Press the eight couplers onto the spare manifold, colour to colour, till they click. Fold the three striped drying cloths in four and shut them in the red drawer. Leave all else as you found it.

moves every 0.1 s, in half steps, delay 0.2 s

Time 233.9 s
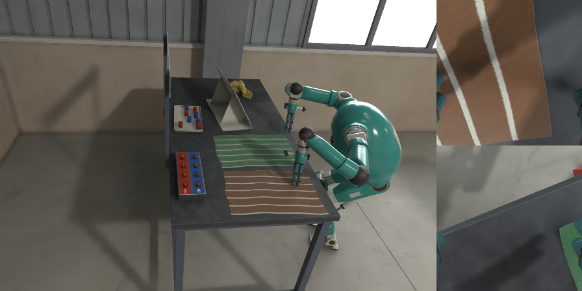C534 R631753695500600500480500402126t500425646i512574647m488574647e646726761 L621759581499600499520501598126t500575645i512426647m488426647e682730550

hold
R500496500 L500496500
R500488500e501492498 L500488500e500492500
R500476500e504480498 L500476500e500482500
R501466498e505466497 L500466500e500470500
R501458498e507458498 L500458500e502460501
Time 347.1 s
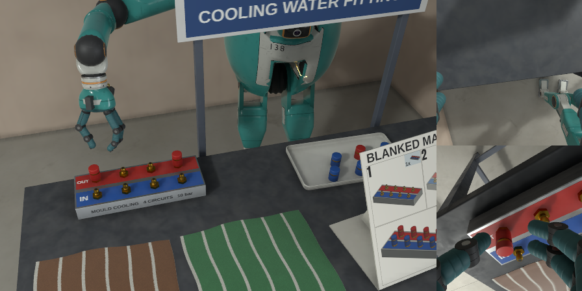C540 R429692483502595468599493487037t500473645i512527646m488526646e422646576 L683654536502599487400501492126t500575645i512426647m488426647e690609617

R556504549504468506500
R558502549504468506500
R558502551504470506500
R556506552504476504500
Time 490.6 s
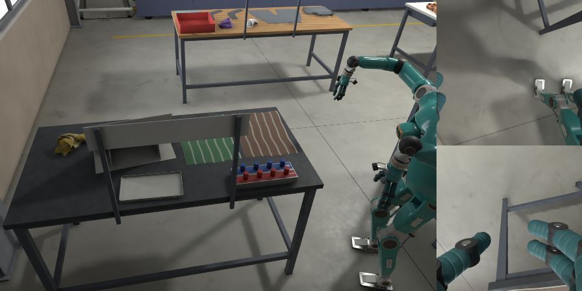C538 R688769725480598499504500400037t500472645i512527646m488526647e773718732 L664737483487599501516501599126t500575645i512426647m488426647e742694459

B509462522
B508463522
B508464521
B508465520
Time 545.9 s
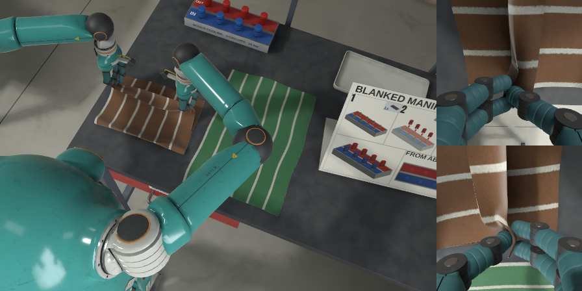C565 R489764409500600500537500593000t500495645i512510647m488510646e529702346 L430763433499600500462500407000t500505645i512494647m488496644e358703414

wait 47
R501504504 L501504504
R501508508 L503510507499500498500
R503514514 L504516509
R507518517 L505516513
R507520517 L506518515
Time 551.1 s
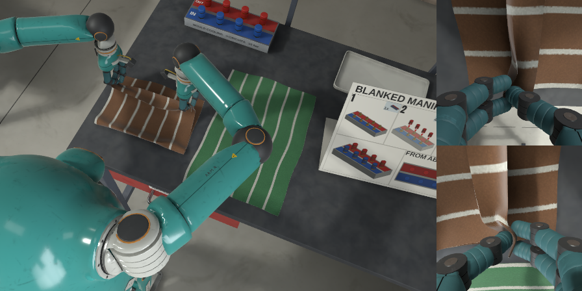C565 R489765410500600500537500593000t500495645i512510647m488510646e528702347 L431765433500600500462500407000t500505644i512494647m488496644e359704414

R507520517 L505518517
R505520517499500498500 L506518515
R505520517 L506518515501498497500
R504514516 L503516512
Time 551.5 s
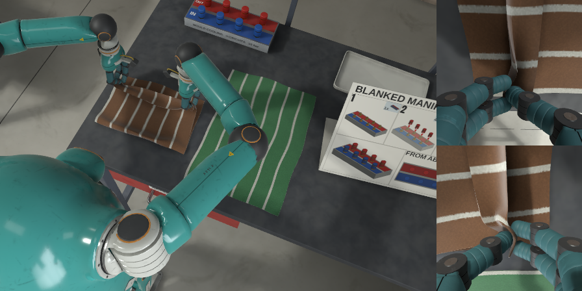C565 R490769414500600500537500593000t500495645i512510647m488510646e525705349 L432769437500600500462500407000t500505644i512494647m488496644e361706413

R504510509e493498505 L501510508
R502506506e499496503 L501504504
R501502502e500498500 L503502501
hold
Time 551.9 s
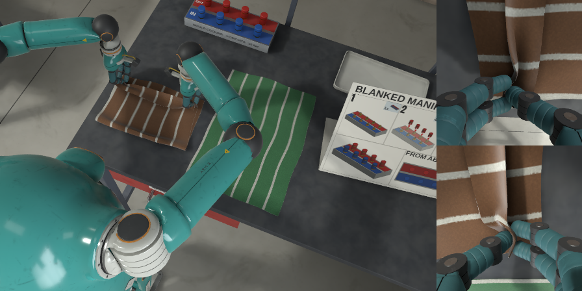C565 R491772417501600500537500593000t500495645i512510647m488510646e523705350 L433771439501600500463501407000t500505644i512494647m488496644e362707413

hold
hold
hold
hold
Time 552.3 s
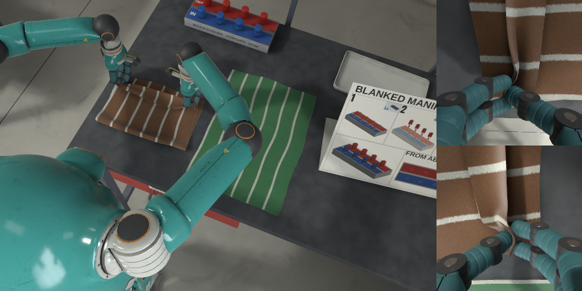C565 R491772417501600500537500593000t500495645i512510647m488510646e523705350 L433772439501600500463501407000t500505644i512494647m488496644e362707413

Lt500475484i500523487m500515492
Rt500517489i500486493m500487494 Lt500485490i500513492m500506496
Rt500494498i500504499m500504499 Lt500507499i500494498m500490501
Rt500478500i500516500m500517500 Lt500522501i500480499m500478502
Rt500475501i500519501m500519501 Lt500525502i500477500m500476503
Rt500478501i500517501m500517501 Li500481501
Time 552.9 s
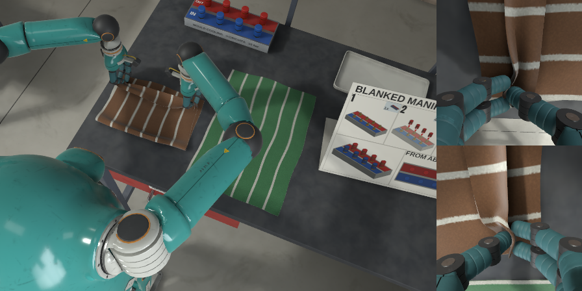C565 R491772417501600500537500593006t500490644i512513646m488513645e523705350 L433772439501600500463501407005t500511644i512489645m488488644e362707413

Rt500491500i500508500m500507500 Lt500508501i500492501m500492501
Rt500498500i500502500m500502500 Lt500502500i500498500m500498500
hold
Rt500501500
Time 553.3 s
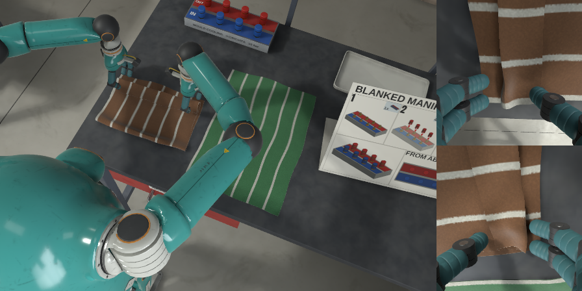C565 R491772417501600500537500593041t500470645i512528647m488528646e523705350 L433772439501600500463501407040t500529645i512472646m488472646e362707413

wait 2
R501498502506500498500 L499498498504500499500
R500498504511500496500 L501496497510500498500
R498496505517500493500 L503496497517500495500
R498496505522500491500 L502496495522500491500
R498496505524500490500 L502496495524500490500
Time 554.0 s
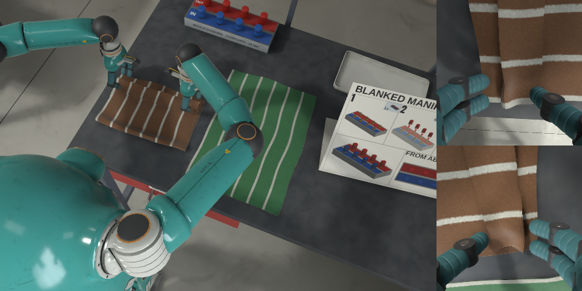C565 R491772418503600505537494593040t500471645i512528647m488528646e525705349 L433771439502600505463506407040t500529645i512472646m488472646e360706413

R498498505523500493500 L502498495523500493500
R498502505516500496500 L503500497515502494500
R500506504507500497500 L504504499507502497500
R499508503 L502506499
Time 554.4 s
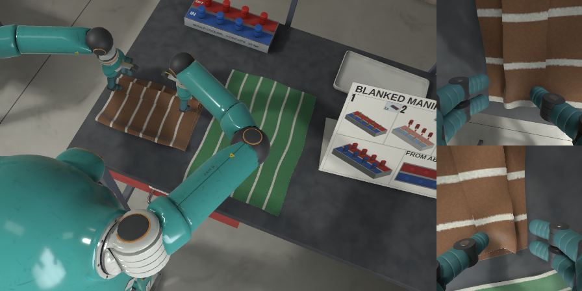C565 R491771419509597522536476590040t500471645i512528647m488528646e528705345 L434770438508597522464524410040t500529645i512472646m488472646e355706413

R498508501 L500508500
hold
hold
hold
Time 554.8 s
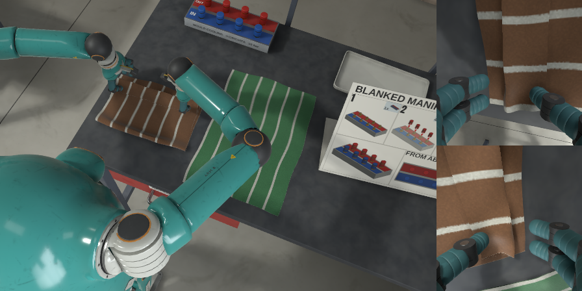C565 R491772420509597524536474590040t500471645i512528647m488528646e528706346 L434772438509597524463526411040t500529645i512472646m488472646e355707413

hold
R500502500
L500502500
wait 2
R502502499
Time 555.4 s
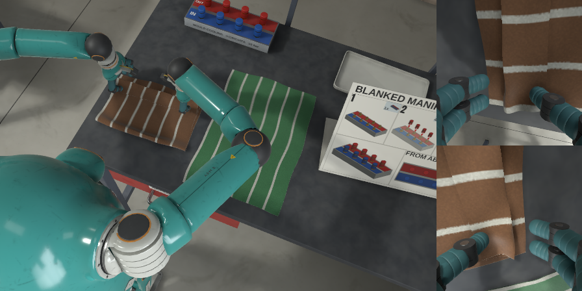C565 R491773420509597524536474590040t500471645i512528647m488528646e528706346 L434772438509597524463525411040t500529645i512472646m488472646e355707413

hold
L500502500
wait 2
R500502500
hold
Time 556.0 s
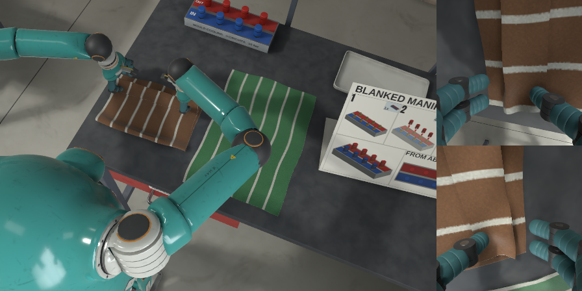C565 R491773420509597524536474590040t500471645i512528647m488528646e528706345 L434772438509597524463525411040t500529645i512472646m488472646e355707413

hold
hold
R500500506 L502502506
R504500511 L504502511
R506500515 L505500513
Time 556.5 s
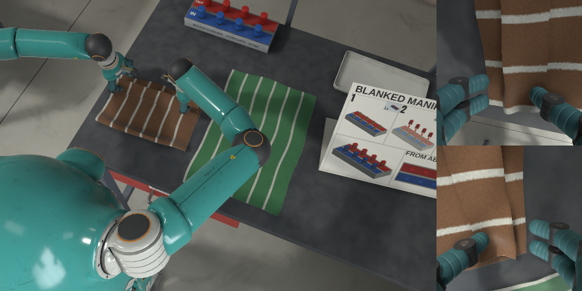C565 R491773420509597524536475590040t500471645i512528647m488528646e528706346 L434772439509597524463525411040t500529645i512472646m488472646e356707413

R506500515 L507500512
R503500514 L508500514
R505500513 L506500515
R505500513 L506500515t500499500
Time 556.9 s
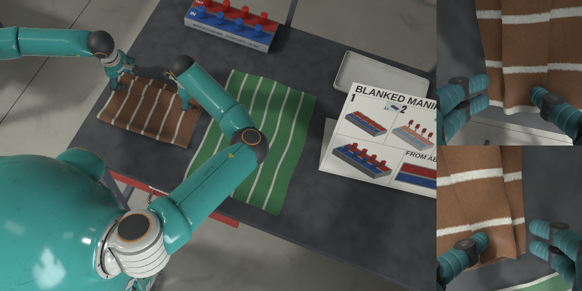C565 R492773423509597524536475590040t500471645i512528647m488528646e527706347 L436772441509597523463525411040t500529645i512472646m488472646e357707413

R505500513 L505500513
R504500509
R501500504
hold
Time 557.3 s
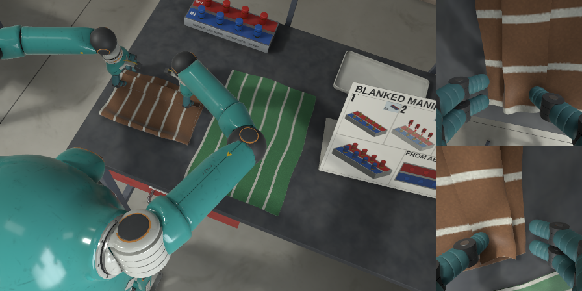C565 R493773425509597524536475590040t500471645i512528647m488528646e525706348 L437772444509597524463525411039t500529645i512472646m488472646e359707413

hold
hold
R499500496496500501500t500508500i500491500m500492500 L499500498496498501500t500492500i500508500m500508500
R495496493493500503500t500512500i500488500m500489500 L498498494493498503500t500488500i500512500m500511500
R494494491487500505500t500512500i500487500m500489500 L497494488487500505500t500488500m500511500
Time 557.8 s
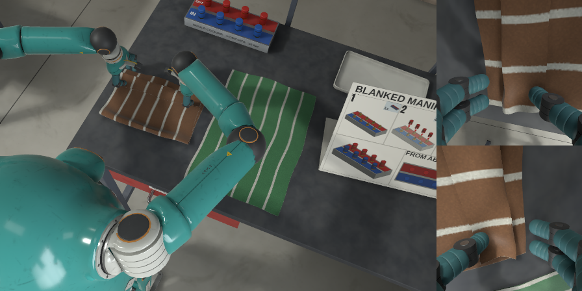C565 R493773425509597523536476590038t500472645i512527647m488527646e525706348 L436772444508597523464524410037t500527645i512473646m488473646e359707413

R493492488483500507500t500503499i500497499m500498500 L497494486484500504500t500497499i500502499m500502499
R492492486483500507500t500512496i500490497m500491498 L496494484483500505500t500488495i500509497m500509497
R492494486481500507500t500501500i500499500m500498500 L494494485481500507500t500499500i500501500m500502500
R494496485481500507500t500511497i500491498m500492498 L494494485481500507500t500490497i500508498m500508498
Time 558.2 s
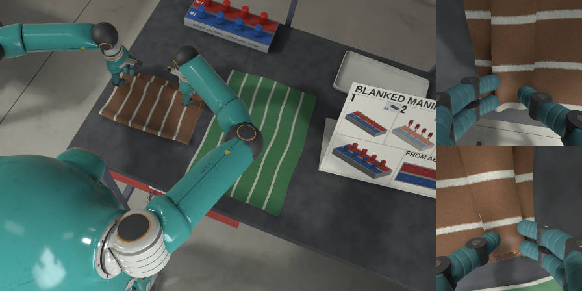C565 R491772422505599512537487592017t500483644i512516646m488518646e524705350 L435771440505599512463513408016t500516644i512483646m488482645e361706413

R494498485483500507500t500498502i500501501m500499501 L494498485483500507500t500484493i500513496m500513496
R492500486489500504500t500505499i500495499m500495499 L495502483489500504500t500502501i500499501m500499501
R494504485t500495502i500503501m500501501 L495504483t500496499i500504499m500504499
R494506485 L494506485t500512505i500494503m500494503
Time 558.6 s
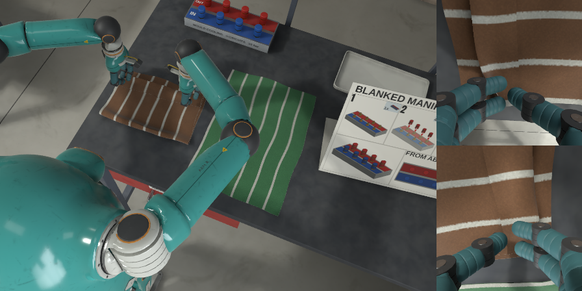C565 R490771419500600501537499593007t500488644i512511646m488513646e522706351 L434771437500600501463501407000t500503640i512492643m488492643e363706413

R497506488 L494506491i500496502
R498506494 L499504496t500508503
L499502498m500498501
Lt500501501
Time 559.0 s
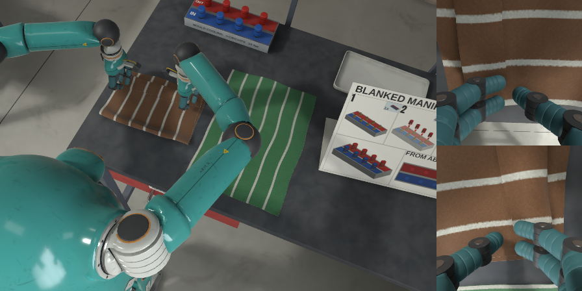C565 R489772417500600500538500593011t500485645i512513646m488513646e523706350 L433772435500600500463500407010t500514645i512487646m488487646e362707413

hold
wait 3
R500502500 L500502500
R500504500
hold
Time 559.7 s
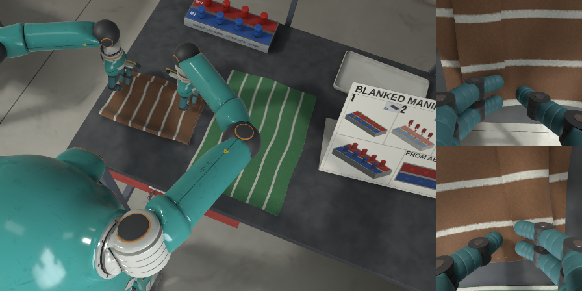C565 R489772417500600500538500593011t500485645i512513646m488513646e523706350 L433772435500600500463500407012t500515646i512486646m488486646e362707413

R500502500
R500502500 L500502500
hold
R500502500
R500502500
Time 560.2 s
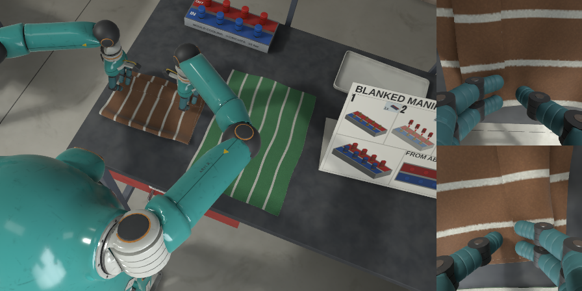C565 R489773417500600500538500593011t500485645i512513646m488513646e523707350 L433772434500600500463500407012t500515646i512486646m488486646e362707413

R500504500 L500502500
hold
R500502500 L500502500
R501502502 L500502500
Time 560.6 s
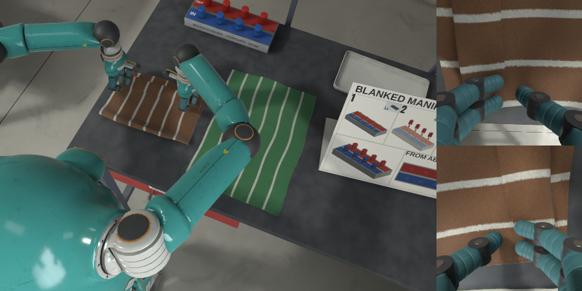C565 R489774417500600500537500593011t500485645i512513646m488513646e523707350 L433772435500600500463500407012t500515646i512486646m488486646e362707413

hold
hold
hold
R501500504t500491500i500510500m500510500 L501500504t500508500i500491500m500491500
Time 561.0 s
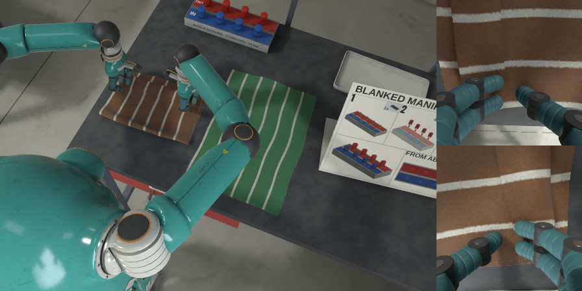C565 R489774417500600500537500593011t500485645i512513646m488513646e522707350 L433773435500600500463500407012t500515646i512486646m488486646e362707413

R504502511t500483500i500518500m500518500 L504502511t500517500i500483500m500483500
R507502517t500476500i500525500m500525500 L509502518t500524500i500476500m500476500
R507502519t500473500i500528500m500528500 L510502520t500527500i500473500m500472500
R507502519t500478500i500522500m500522500 L507502519t500522500i500477500m500477500
R507504519 L507502519
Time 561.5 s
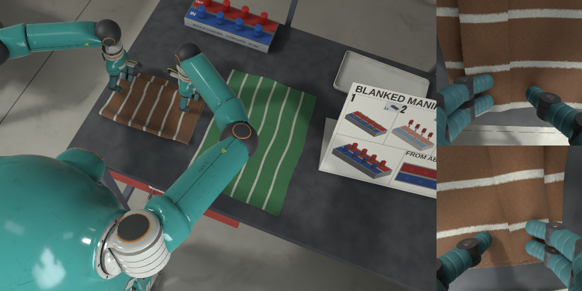C565 R490774419500600500538500593049t500466645i512532647m488532646e520708352 L434773437500600500463500407048t500534646i512468647m488469647e364707413

R507504519 L507502519
R507502519 L507502519
R506502515 L506500515
Rm500501500 L503500507
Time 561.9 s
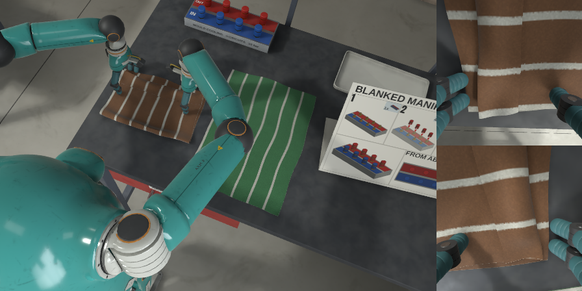C565 R492775423500600500537500593084t500449645i512550647m488549647e517708354 L436774441500600500463500407083t500551646i512450647m488450647e367708413

R498502501 L501502502
R500502500
L500502500
L500502500
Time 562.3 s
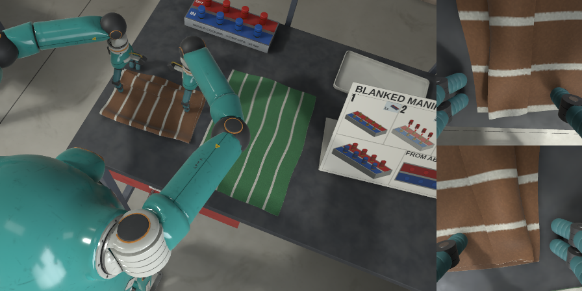C565 R492775425500600500537500593084t500448645i512550646m488550647e517708355 L437774443500600500463500407084t500551646i512450647m488450647e368708413

hold
hold
hold
R500488500 L500486500
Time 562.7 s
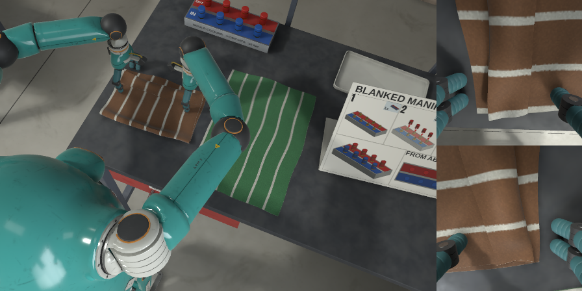C565 R492776425500600500537500593085t500448645i512550646m488550647e517708355 L437774443500600500463500407084t500551646i512450647m488450647e368708413

R500476500 L500474500
R500478500 L500478500
hold
hold
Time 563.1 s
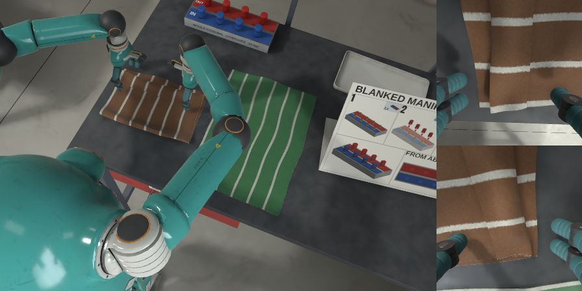C565 R492772425500600500538499593085t500448645i512550646m488550647e517706355 L437770443500600500463500407084t500551646i512450647m488450647e368706413

hold
R499498496t500505500i500495500m500496500 L499500496t500494500i500504500m500504500
R497498493t500513500i500488500m500488500 L497500493t500487500i500512500m500512500
R496500489t500512500i500488500m500488500 L496500491m500512500
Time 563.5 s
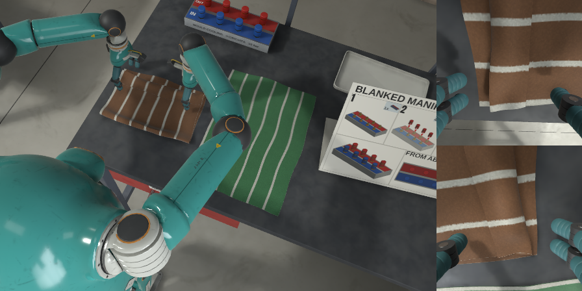C565 R492772425500600500537500593084t500449645i512549646m488550646e517706354 L436770442500600500463500407083t500550646i512450647m488450647e368706413

R495500487i500488500m500488500 L493500488i500512500m500512500
R494498485t500504500i500488500m500488500 L492500486i500512500m500512500
R494498485t500508500i500488500m500488500 L492500486t500492500i500512500m500512500
R496498489t500511500i500488500m500488500 L496500489t500489500i500512500m500512500
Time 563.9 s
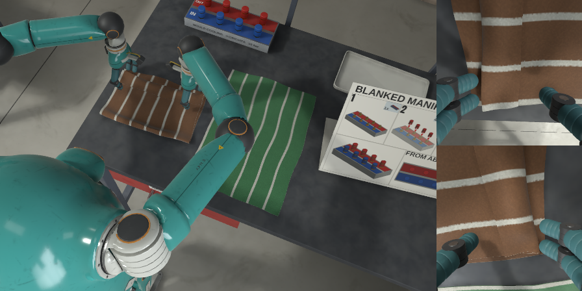C565 R491772422500600500537500593058t500460645i512535647m488536647e519707353 L435770440500600500463500407057t500539646i512464647m488464647e365706413

R497500493t500512500i500488500m500488500 L497500493t500488500i500512500m500512500
Rt500512500i500488500m500488500 L499500496t500487500i500512500m500512500
Rt500512500i500489500m500489500 Lt500487500i500511500m500511500
Rt500512500i500495500m500495500 Lt500491500i500506500m500505500
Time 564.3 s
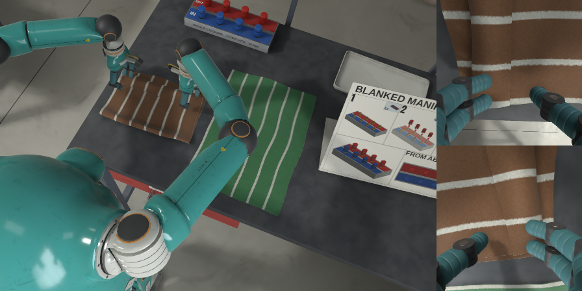C565 R490772420500600500537500593031t500473646i512521647m488522647e521707352 L434771438500600500463500407031t500526646i512478647m488478647e364706413

Rt500505500i500496500m500496500 Lt500494500i500505500m500504500
Rt500501500i500499500m500499500 Lt500496498i500504499m500504499
Rt500505497i500494498m500494498 Lt500490496i500508497m500509497
Rt500502500i500499500m500499500 Lt500499500i500501500m500501500
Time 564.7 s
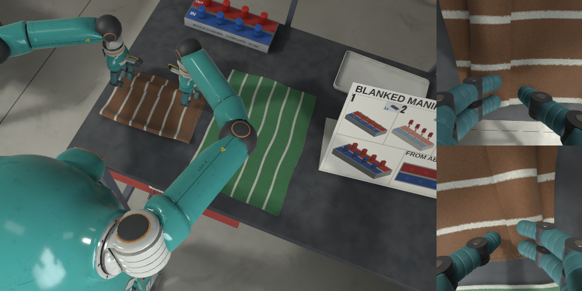C565 R490772420500600500538500593016t500482646i512515647m488515647e521707352 L434771438500600500463500407014t500516646i512486647m488485647e364706413

R499502498t500507497i500495498m500495498 L500502500t500501501
R499504498t500511496i500492497m500492497 L501506497
R500508496t500499501i500502501m500501501 L499508496
R500512496498500501500 L499510496498502501500i500499500
